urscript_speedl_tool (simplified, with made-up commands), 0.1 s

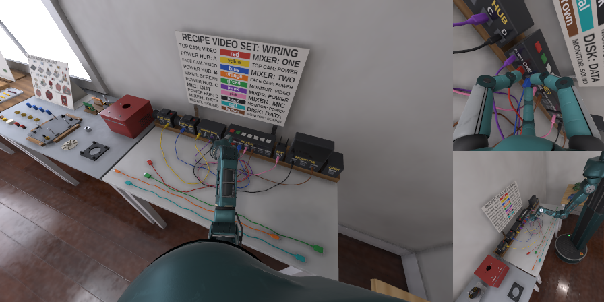R 17 616 568, 34 51 79, 90 -43 -11, 22, tips 0 -22 152, 11 6 149, -20 11 152. Base. Head -18 50. Camera 734, 0 76 65, 100 0 0

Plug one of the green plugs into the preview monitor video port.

speedl(in_tool([-0.132, 0.116, -0.061, -0.39, -0.25, 0.33]), a=5)
rq_move(206)
set_thumb([0.000, -0.009, 0.000])
set_index([0.012, 0.007, 0.002])
set_middle([0.000, 0.000, 0.000])
set_base([0.000, 0.000, 0.00])
set_head([0.00, 0.00])
